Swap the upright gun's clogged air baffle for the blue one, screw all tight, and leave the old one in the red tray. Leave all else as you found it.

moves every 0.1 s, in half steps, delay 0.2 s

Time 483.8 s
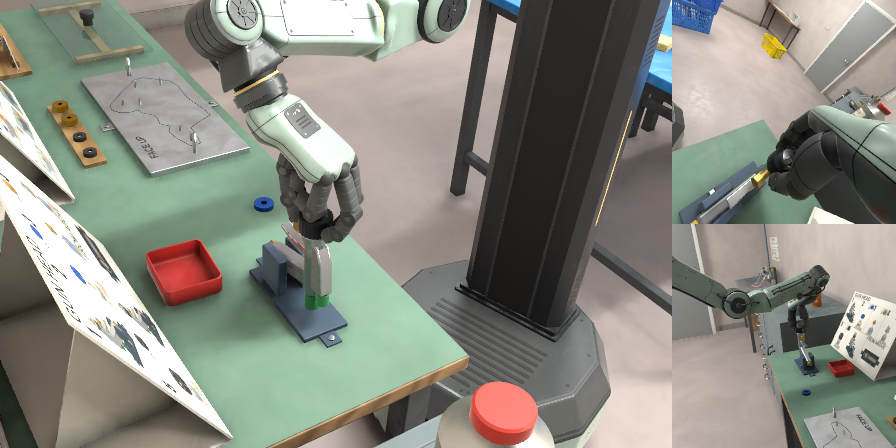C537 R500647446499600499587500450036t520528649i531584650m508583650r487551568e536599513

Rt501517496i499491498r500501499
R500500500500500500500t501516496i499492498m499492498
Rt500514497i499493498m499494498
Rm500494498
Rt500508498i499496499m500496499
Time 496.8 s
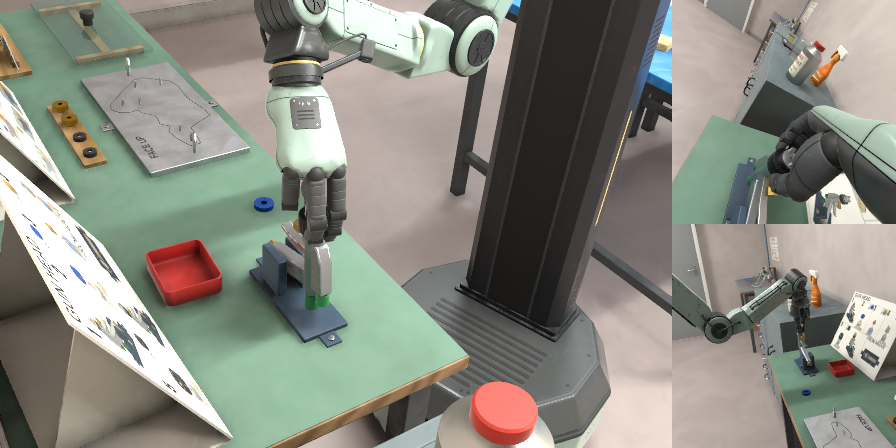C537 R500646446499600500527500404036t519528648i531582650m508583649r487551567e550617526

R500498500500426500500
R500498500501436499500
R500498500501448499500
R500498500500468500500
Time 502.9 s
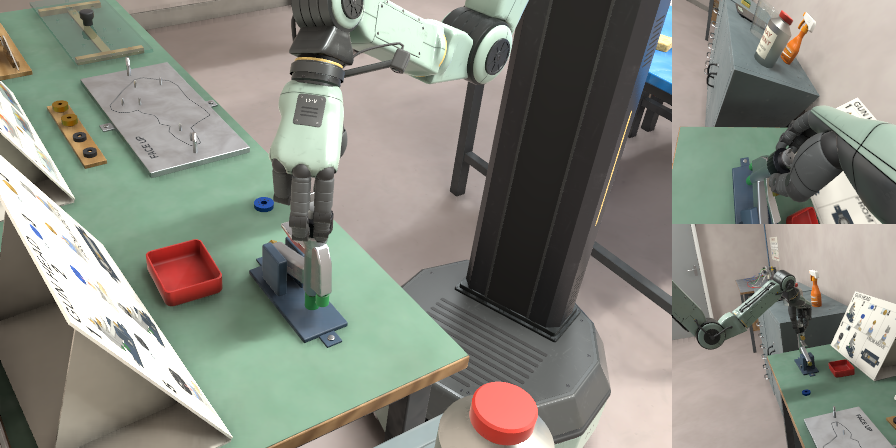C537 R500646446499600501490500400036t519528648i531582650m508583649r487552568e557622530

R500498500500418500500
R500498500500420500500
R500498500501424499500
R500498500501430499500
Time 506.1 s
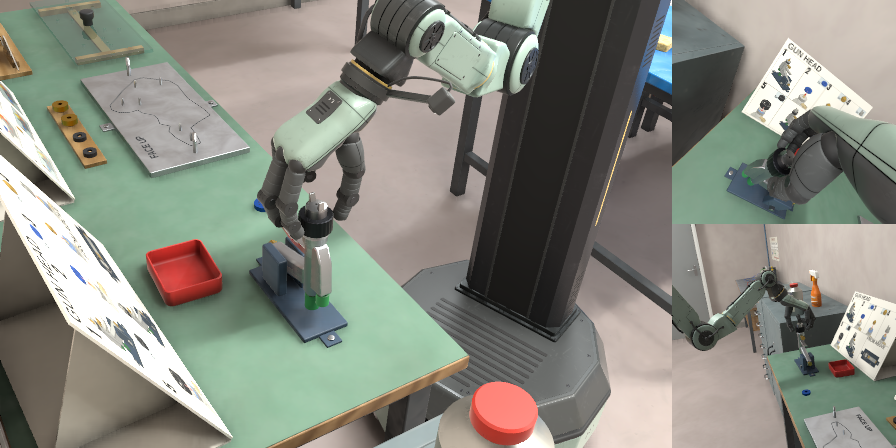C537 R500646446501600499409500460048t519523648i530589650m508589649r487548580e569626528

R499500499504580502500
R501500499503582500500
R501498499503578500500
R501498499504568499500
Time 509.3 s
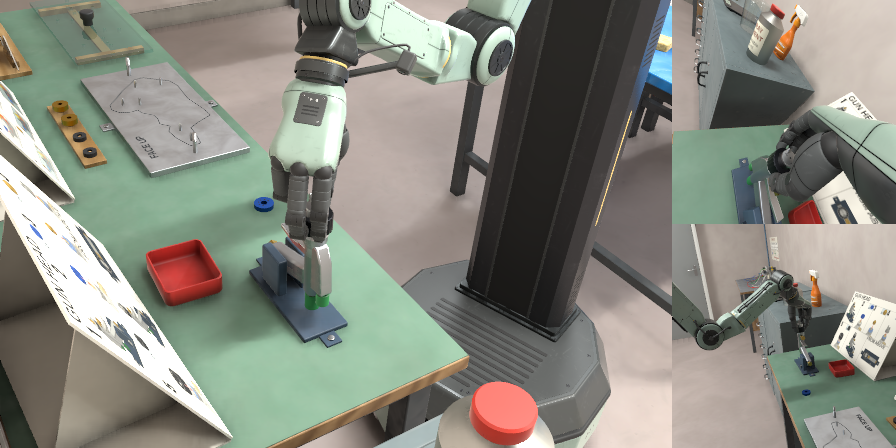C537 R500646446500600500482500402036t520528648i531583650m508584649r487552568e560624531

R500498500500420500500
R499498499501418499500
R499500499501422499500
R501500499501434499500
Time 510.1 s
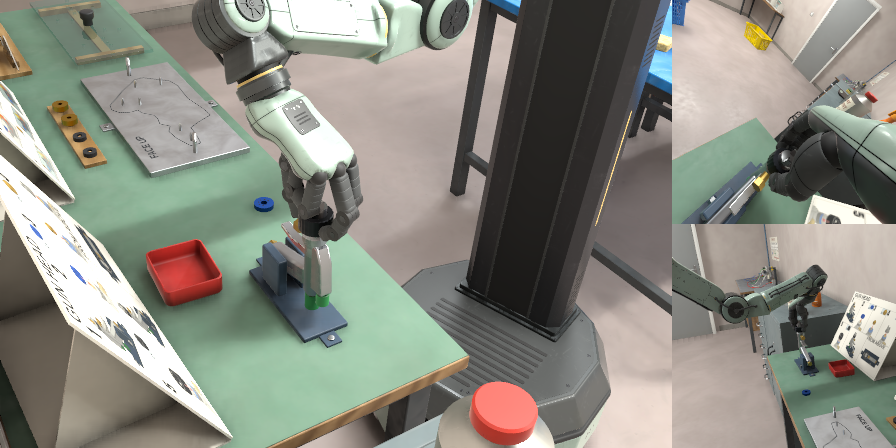C537 R500646446500600500577500437036t520528648i531583650m508584649r487552568e538604517

R501496501
hold
hold
R499498501
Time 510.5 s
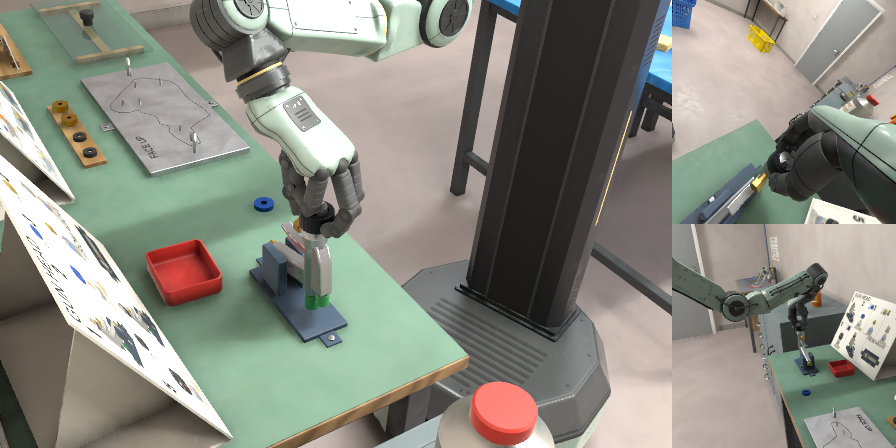C537 R500644446500600500578500437036t520528648i531583650m508584649r487552568e537602516

R497496500
R497492500
R500486500
R500480500
R500478500
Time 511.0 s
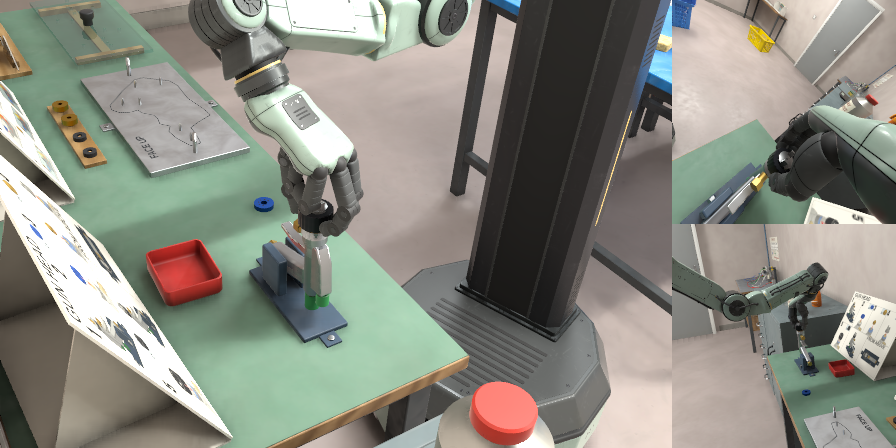C537 R500644446500600500578500437036t520528648i531583650m508584649r487552568e537602516

R500478500500506500500
R500478500499514501500
R501470501497518503500
R503462503493522504500
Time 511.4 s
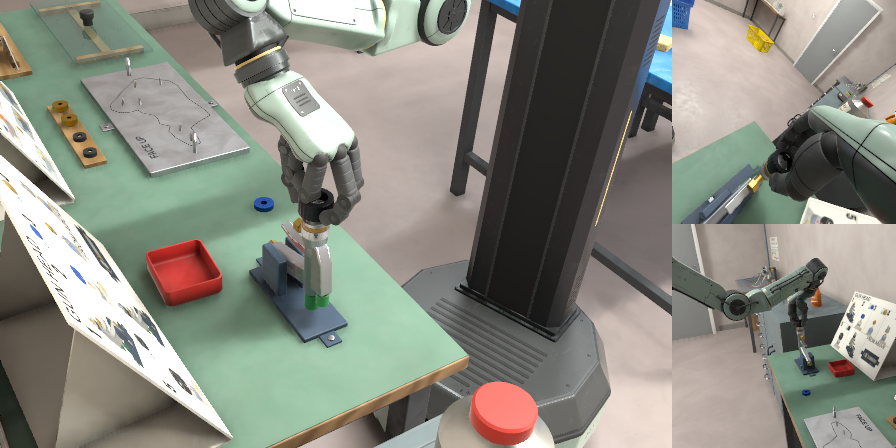C537 R500639446500600500576500436036t519529648i531583650m508584649r487552568e537602515

R504468502484520509500
R510478502477516516500
R517484501472516517500
R523488498471514516500
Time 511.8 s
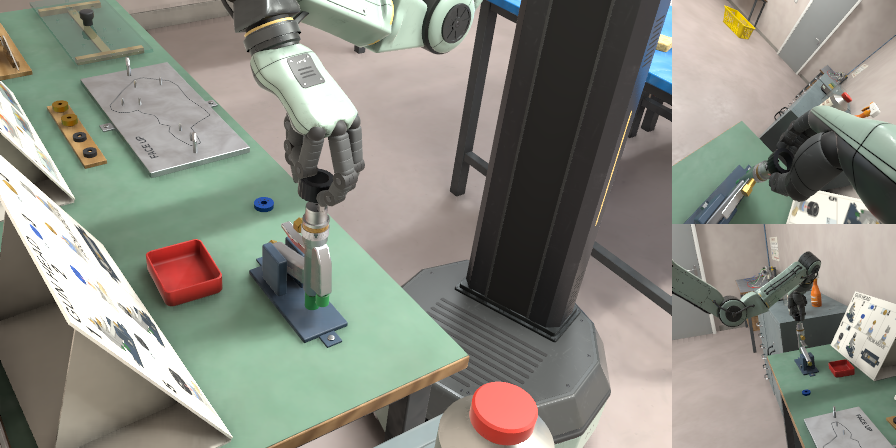C537 R500632446495600494566499425036t519529648i531583650m508584649r487552568e540607520

R527492494470514517500
R531494493468516516500
R537498493468516513500
R540504490470514511500
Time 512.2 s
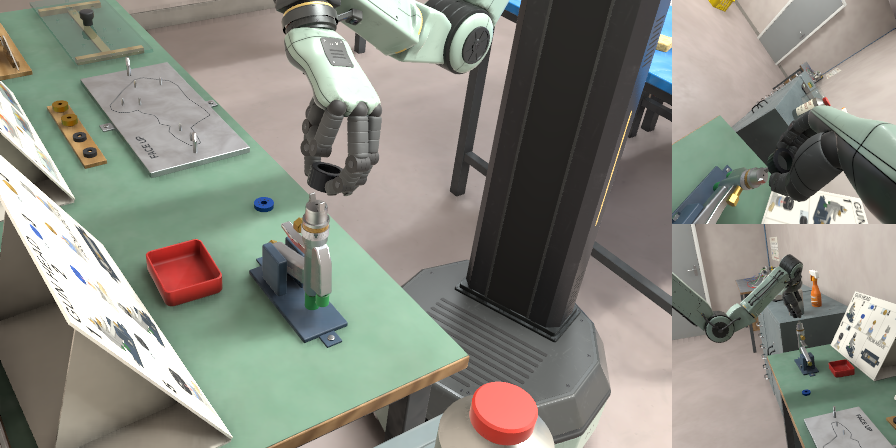C537 R504629445480594474557490419036t519529648i531583650m508584649r487552568e551619529

R542514489468516510500
R540522488466518507500
R540538488466518501500
R539558489468518497500
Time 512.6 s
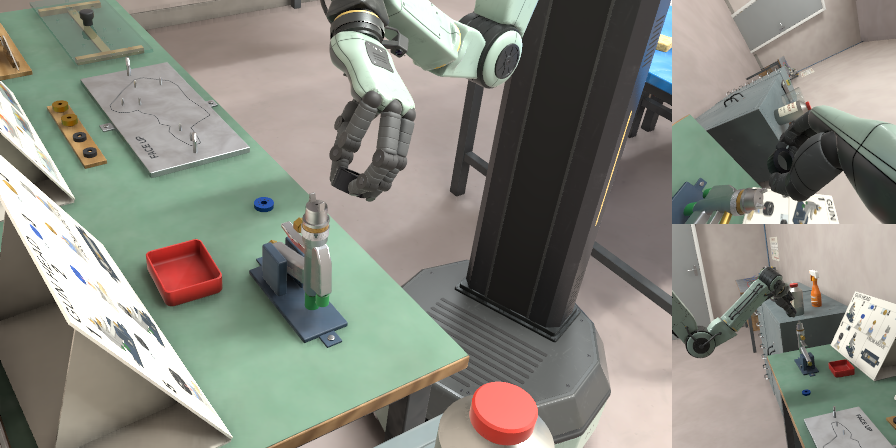C537 R511629442467584456548475416036t519529648i531583650m508584649r487552568e567630540

R536580489475520490500
R530592491481524482500
R522592491491524476500m500494499
R513588494501522472500
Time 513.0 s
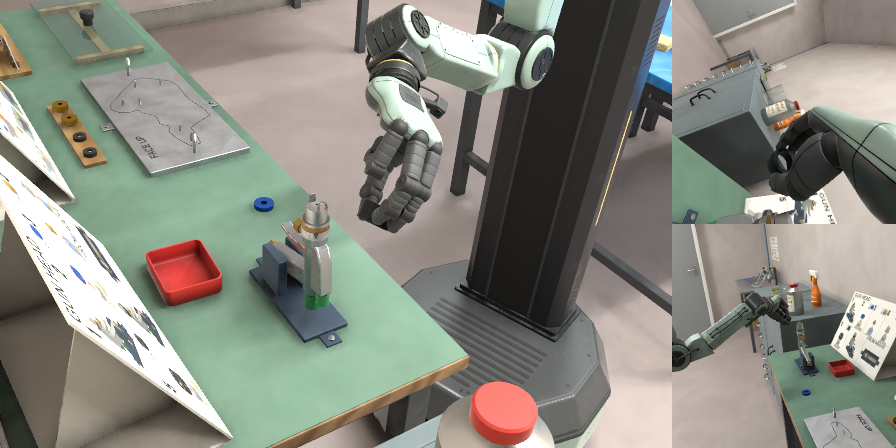C537 R520640438461573444535455418036t519529648i531583650m508584649r487552568e584636553

R507576493510520472500
R506568495515518472500
R502560496520516474500
R500554494522516474500
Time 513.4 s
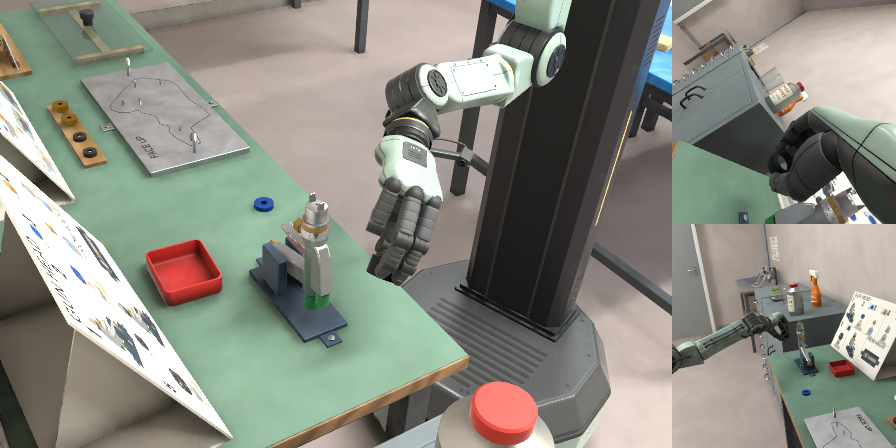C537 R523659437468580450510450414036t519529648i531583650m508584650r487552568e589637557

R499546493524516476500
R499540496525516477500
R499534496526516479500
R497530494528514480500
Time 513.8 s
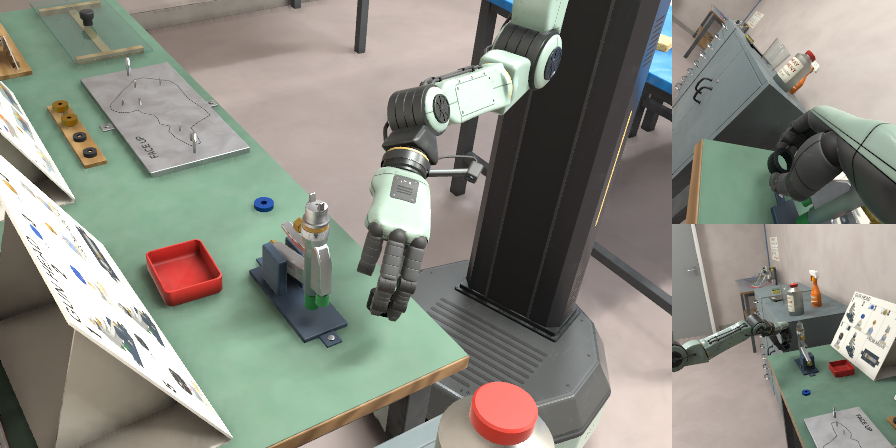C537 R524672436480592467490464407036t519529648i531583650m508584650r487552568e586636552

R497526494526514481500
R497522494523514484500
R497516497522510488500
R499514499517508492500
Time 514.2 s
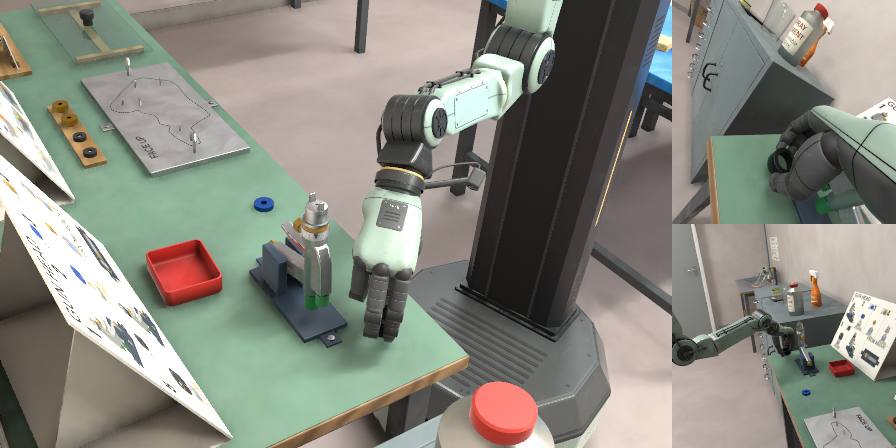C537 R524680436493599487474486404036t519529648i531583650m508584650r487552568e581634544

R500516497509504495500
R501518499
R500510500500500500500
hold
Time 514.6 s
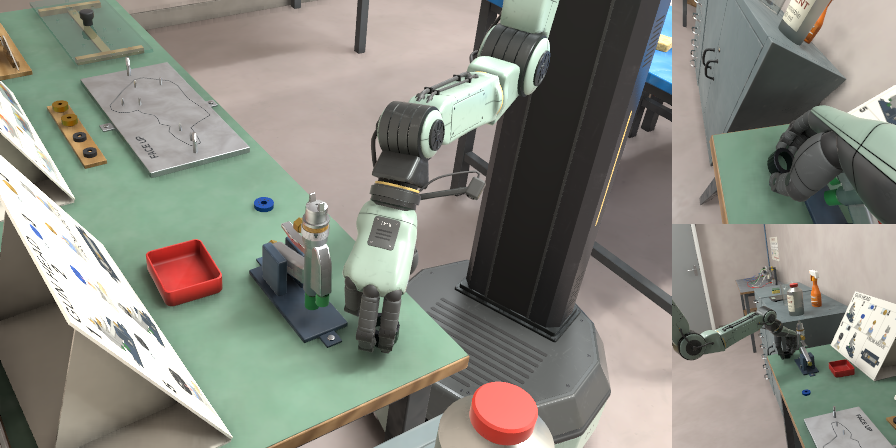C537 R524684436500600500468500405036t519529648i531583650m508584650r487552568e577631537

hold
R500502500t501508498i499495499m500496499
Rt501500500i500499500m500499500
Rt500499500i500501500m500501500
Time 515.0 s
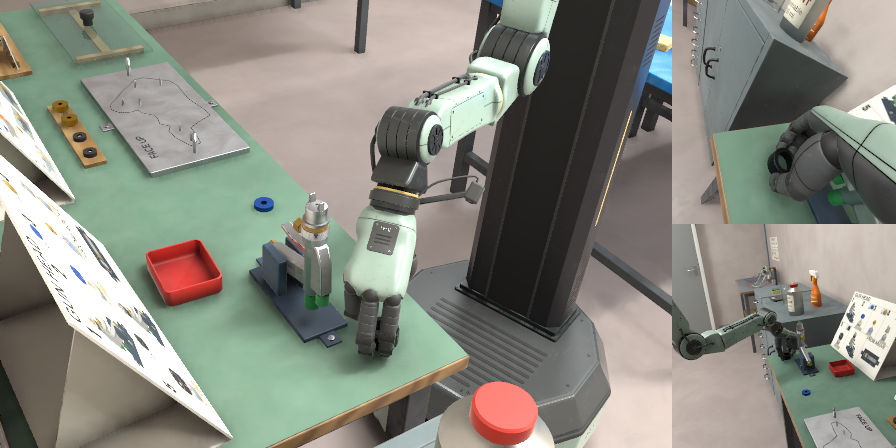C537 R524685436500600500468500405036t519529648i531583650m508584650r487552568e577631537

R500502500500498500500
Rt499500500i500502500m500502500
Rt500499500i500502500
R500502500501502501500t500495500i500506500m500505500r500500501
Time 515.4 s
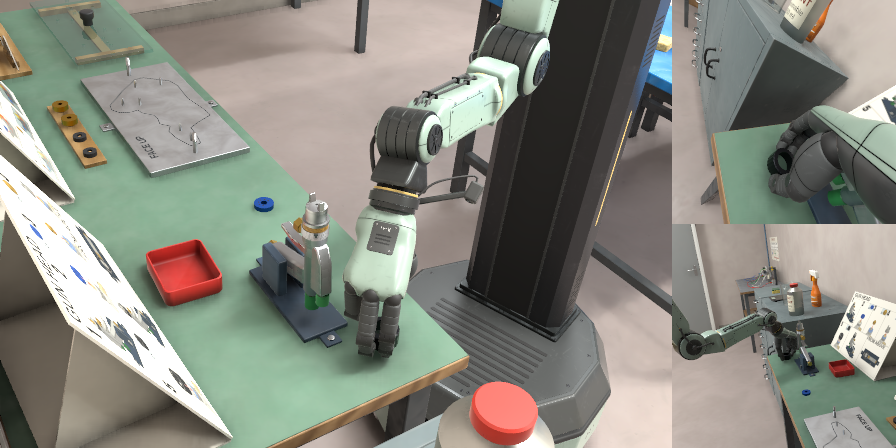C537 R524685436500600500469500405039t519527648i531584650m508585650r487552568e577631537

R500500500t500492500i500509500m500508500r500498505
R500488500t500492500i500509500m500506500r500499506
R500474500t500497500i499506500m500502500r500499506
R499468501494502503500t500501500i499500500m500499500r500499506
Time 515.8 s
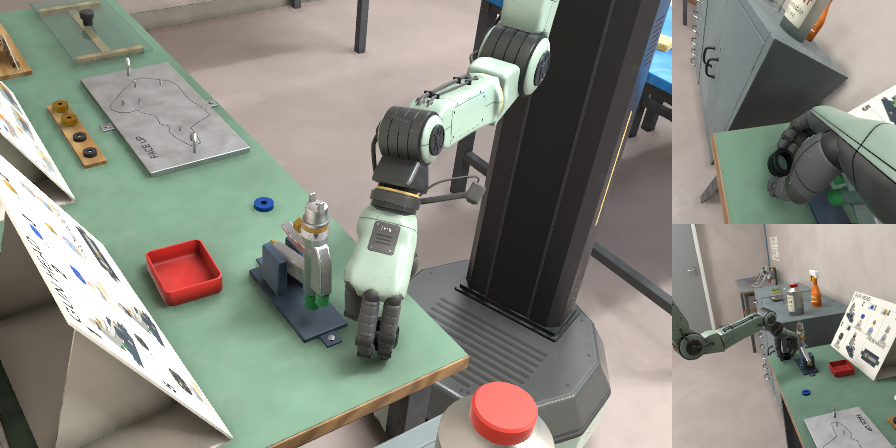C537 R524685436500600500468500405052t519521648i531592650m508592650r487551571e577631537

R500466503487504506500i500497500r500498505
R501470504480506510500r500498504
R504474504472508514500r500499502
R504472507470510514500
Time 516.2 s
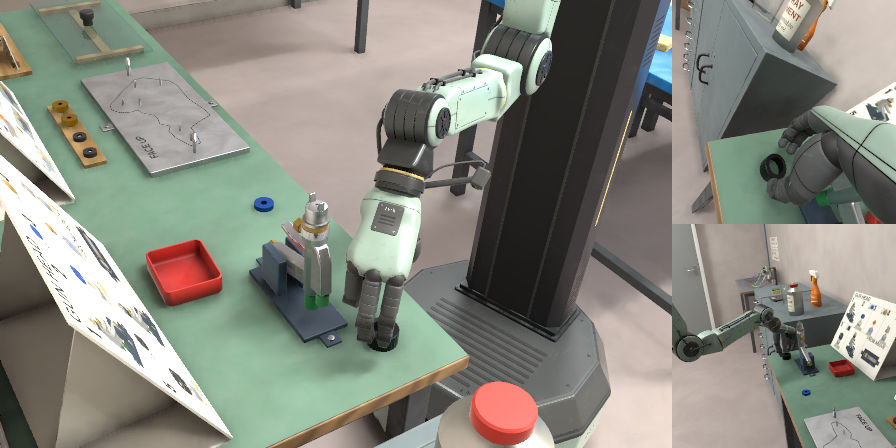C537 R524678436496600494466493406053t519520648i531593650m508592650r487549578e579632540

R504468507468510516500
R503466506468510516500
R500462506467512514500
R500458506467512514500
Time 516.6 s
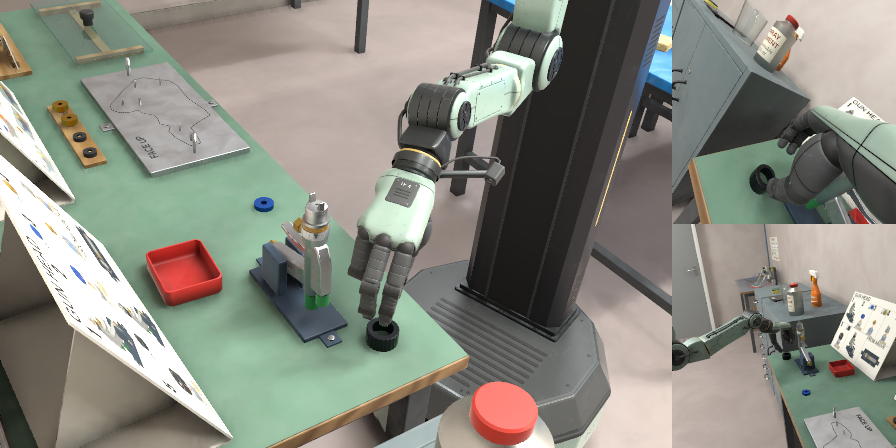C537 R524671437483594472462467414052t519521648i531592650m508592650r487548580e587636551

R500454506467512514500
R495448507468514513500
R491440508468514510500
R483426511471516504500
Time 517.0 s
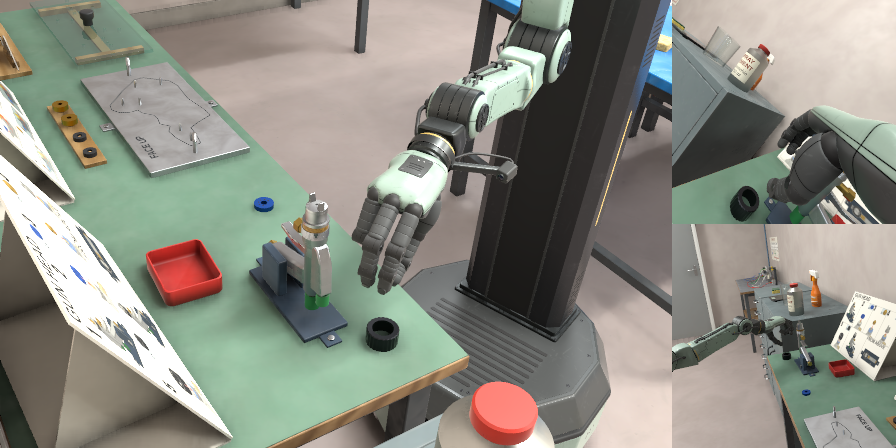C537 R523660437470583452459444428052t519521648i531592650m508592650r487548580e593637561

R473416512479520500500
R458416514492522491500
R448428518507520480500
R447448516517518477500
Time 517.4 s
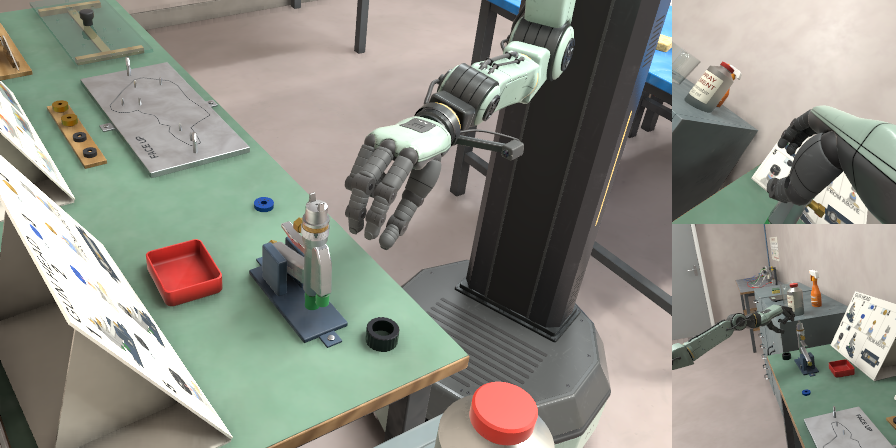C537 R518643439461572443452431446052t519521648i531592650m508592650r487548580e595637564

R451468512522516477500
R457482509525514477500
R466488507527512476500
R473492506527512476500
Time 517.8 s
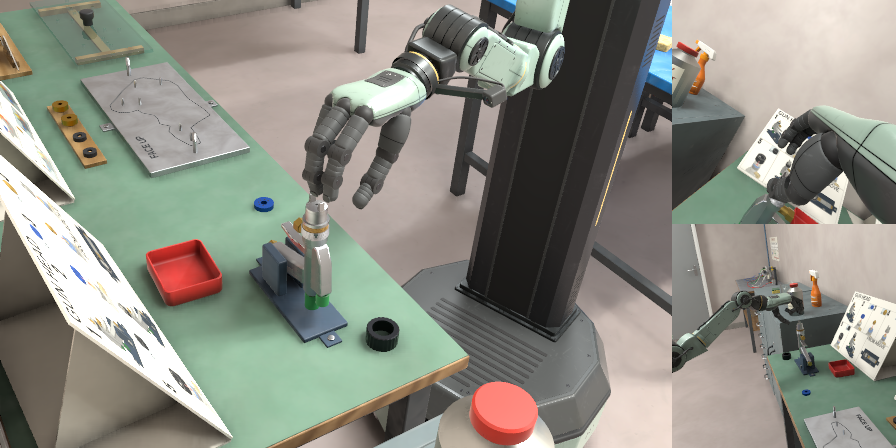C537 R507633443469585457434448446052t519521648i531592650m508592650r487548580e588636554

R477498505528512477500
R482504501528510477500
R485506498526510479500
R489508497526510479500
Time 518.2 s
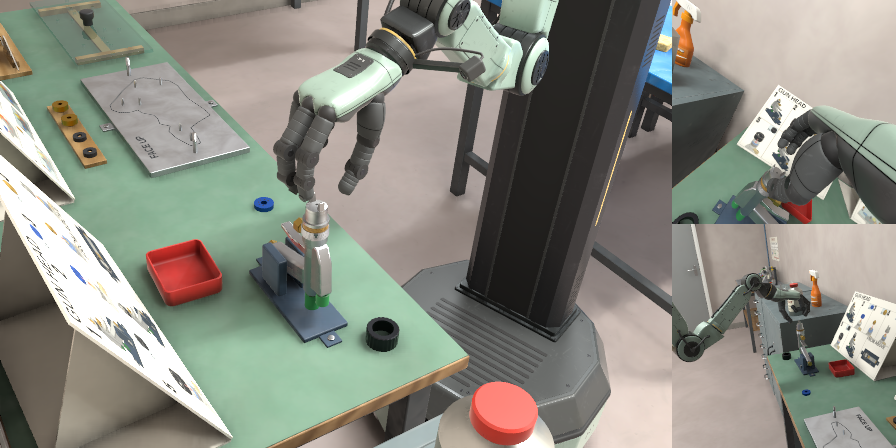C537 R502633446483596478421473445052t519521648i531592650m508592650r487548580e577632540

R492512497525508480500
R496520498518506487500
R499530499512504492500
R500528500
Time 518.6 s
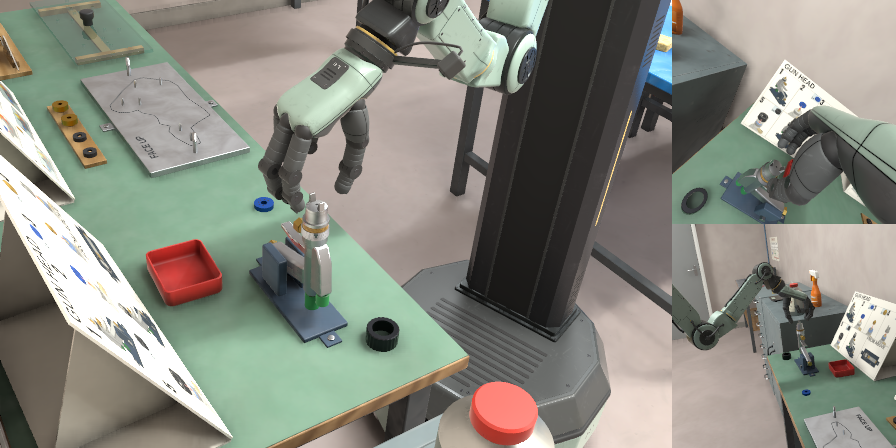C537 R500636446498600496415496447052t519521648i531592650m508592650r487548580e568626528

R500522500
R500514500
R500504500
hold
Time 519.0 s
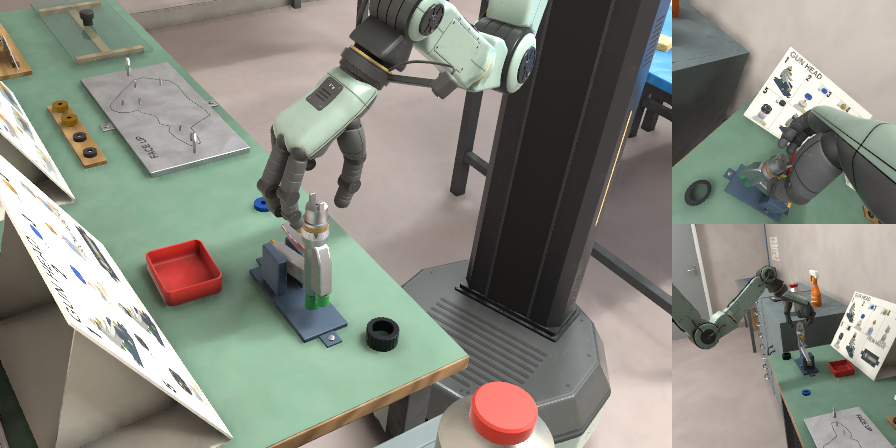C537 R500642446500600500414500448052t519521648i531592650m508592650r487548580e568625527

hold
Rt500503500i500497500m500497500
Rt500504500i500495500m500495500
Rt500504500i500495500m500495500
Rt500504500i500495500m500495500
Rt500503500i500495500m500495500
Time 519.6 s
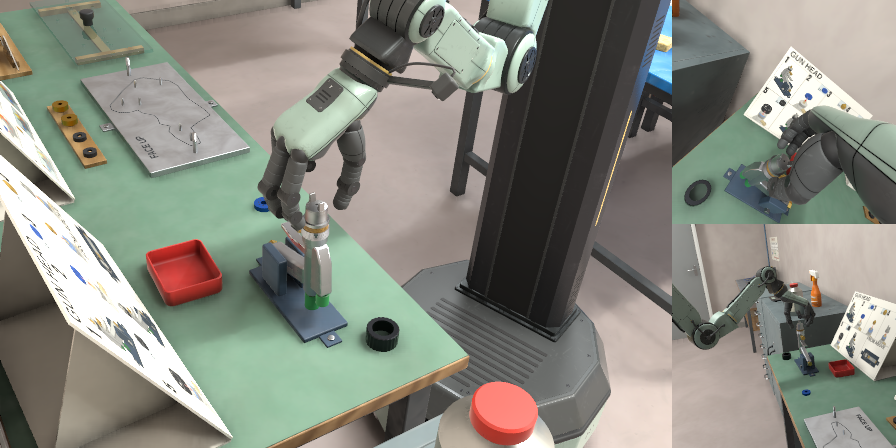C537 R500642446500600500414500448047t519523648i531589650m508589650r487548580e568625527

Rt500503500i500495500m500495500
Rt500503500i500495500m500495500
Rt500504500i500495500m500495500
Rt500504500i500495500m500495500
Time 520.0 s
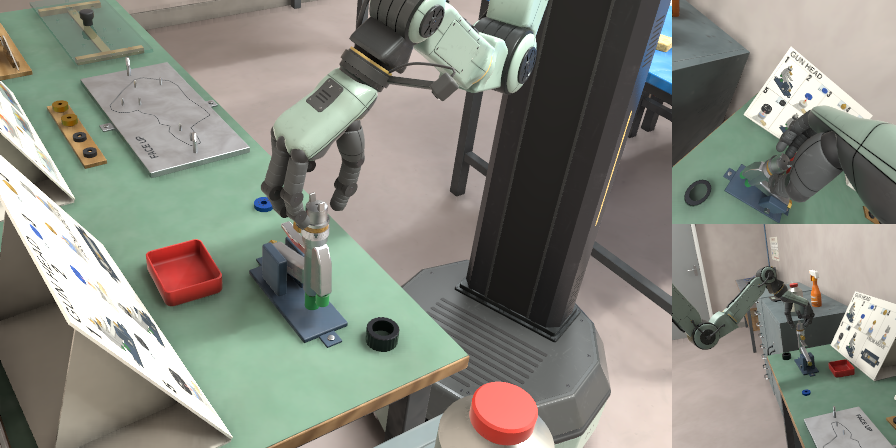C537 R500642446500600500414500448037t519527648i531583650m508583650r487548580e568625527

Rt500504500i500495500m500495500
Rt500504500i500495500m500495500
Rt500504500i500495500m500495500
Rt500504500i500499500m500500499
